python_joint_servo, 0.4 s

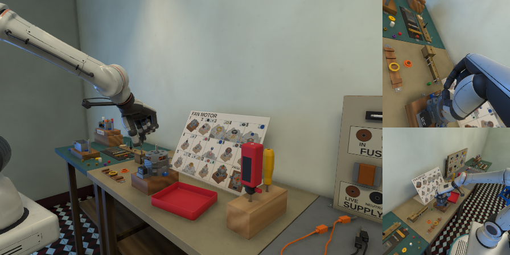R joints 28 -14 133 41 43 -106, 507 -104 153, 18 -12 -98, 88 46 11, 0, tips 25 54 155, 27 77 157, 9 63 97, -14 58 87, -30 57 79. Torso joints 399. Base. Camera -80 -742 366, 81 56 -17, 57 -82 -1
arm.servo_j([0.483, -0.247, 2.324, 0.707, 0.753, -1.842])
arm.gripper.move(0.000)
arm.move_thumb(0.025, 0.054, 0.155)
arm.move_index(0.027, 0.077, 0.157)
arm.move_middle(0.009, 0.063, 0.097)
arm.move_ring(-0.014, 0.058, 0.087)
arm.move_little(-0.030, 0.057, 0.079)
torso.move(0.399)
base.move(0.000, 0.000, 0.000)

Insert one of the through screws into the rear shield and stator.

arm.servo_j([0.608, -0.211, 2.339, 0.860, 0.885, -2.085])
arm.move_thumb(0.025, 0.057, 0.154)
arm.move_index(0.027, 0.075, 0.156)
arm.move_little(-0.030, 0.056, 0.079)
